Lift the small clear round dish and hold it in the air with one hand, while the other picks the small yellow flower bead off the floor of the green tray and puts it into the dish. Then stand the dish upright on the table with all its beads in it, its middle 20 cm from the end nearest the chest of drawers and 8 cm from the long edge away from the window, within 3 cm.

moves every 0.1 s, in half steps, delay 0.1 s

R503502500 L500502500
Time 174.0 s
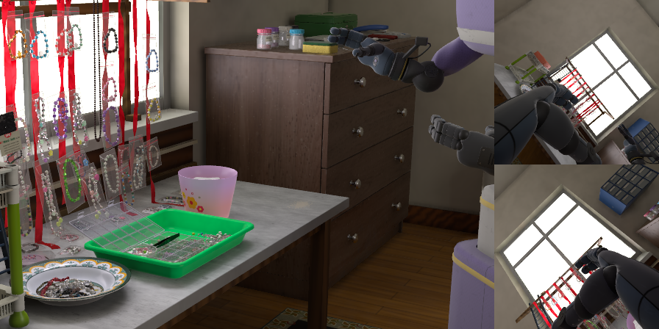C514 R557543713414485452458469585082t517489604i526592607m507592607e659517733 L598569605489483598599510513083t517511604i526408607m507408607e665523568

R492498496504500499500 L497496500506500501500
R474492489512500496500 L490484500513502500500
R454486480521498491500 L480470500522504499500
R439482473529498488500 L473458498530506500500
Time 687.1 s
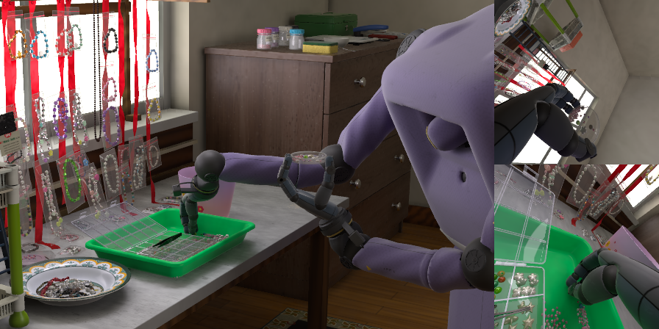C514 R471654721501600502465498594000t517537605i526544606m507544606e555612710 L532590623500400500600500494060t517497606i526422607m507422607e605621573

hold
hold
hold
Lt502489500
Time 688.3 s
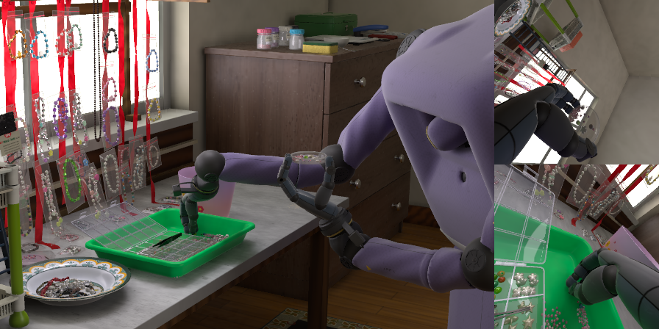C514 R471654721501600502465498594000t516538605i526543606m507543606e555612710 L532590623500400500600500494060t518497606i526422607m507422607e605621573

Rt502505499i500496499
Rt502506498i500495498m500498499
Rt502505498i500496498
Rm500499499
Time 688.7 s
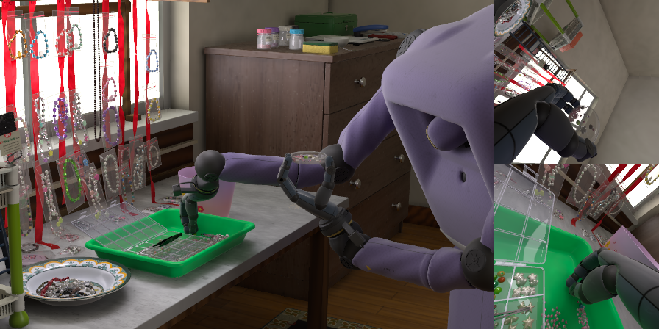C514 R471654721501600502465498594000t516538605i526543606m507543606e555612710 L532590623500400500600500494060t517497606i526422607m507422607e605621573

Rm500498499
Rt502507498i500496498
Rt502508497i500495497
Rt502509497i500494497
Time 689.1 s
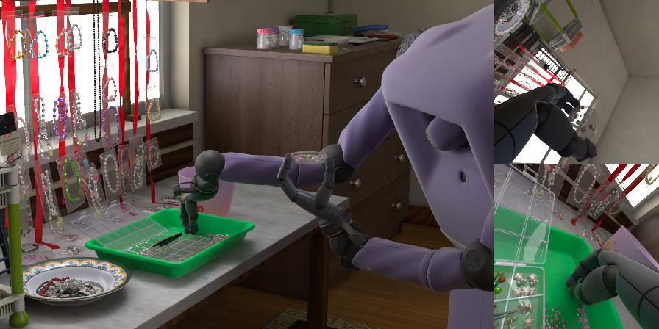C514 R471654721501600502465498594000t516538605i526543606m507543606e555612710 L532590623500400500600500494060t517497606i526422607m507422607e605621573

Rm500497499
Rt502510496i500493497
hold
hold
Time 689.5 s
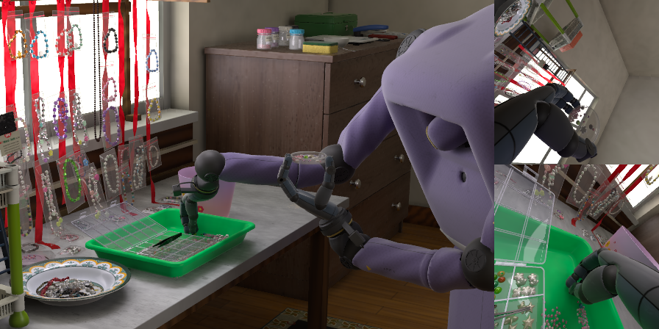C514 R471654721501600502465498594000t516538605i526543606m507543606e555612710 L532590623500400500600500494060t517497606i526422607m507422607e605621573

hold
hold
hold
hold
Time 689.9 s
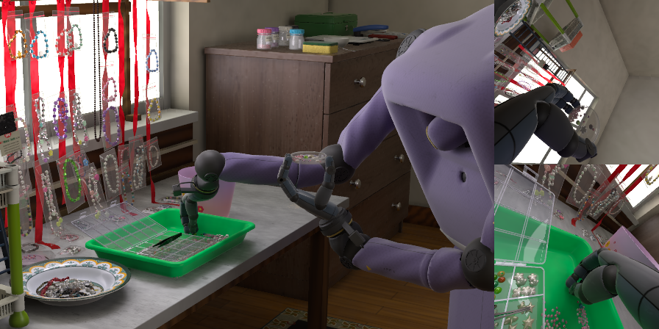C514 R471654721501600502465498594000t516538605i526543606m507543606e555612710 L532590623500400500600500494060t517497606i526422607m507422607e605621573

hold
hold
hold
hold
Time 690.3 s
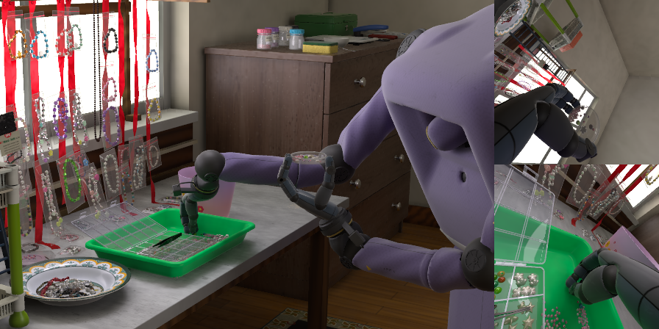C514 R471654721501600502465498594000t516538605i526543606m507543606e555612710 L532590623500400500600500494060t517497606i526422607m507422607e605621573

hold
hold
hold
hold
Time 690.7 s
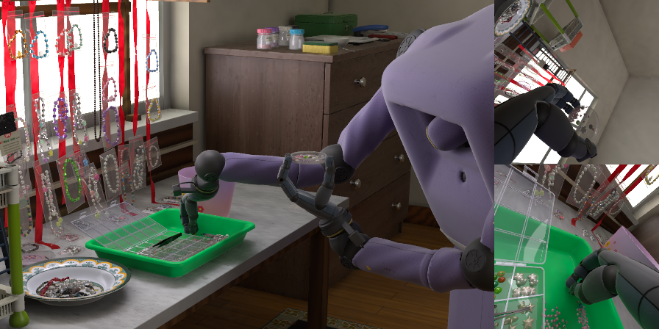C514 R471654721501600502465498594000t516538605i526543606m507543606e555612710 L532590623500400500600500494060t517497606i526422607m507422607e605621573

hold
hold
hold
hold
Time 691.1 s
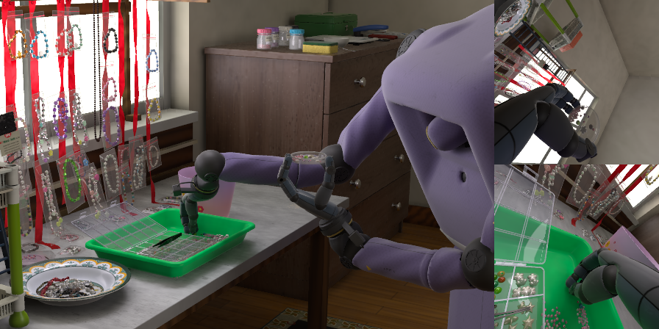C514 R471654721501600502465498594000t516538605i526543606m507543606e555612710 L532590623500400500600500494060t517497606i526422607m507422607e605621573

hold
hold
hold
hold
